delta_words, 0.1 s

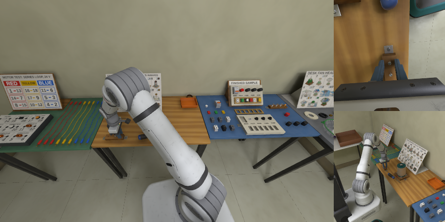R -309 672 448, 0 100 0, 3 0 -100, 25. Base. Camera 710, 0 71 71, 100 0 0

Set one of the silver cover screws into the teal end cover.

R left 1 down 3 tipaway 0 B500500500
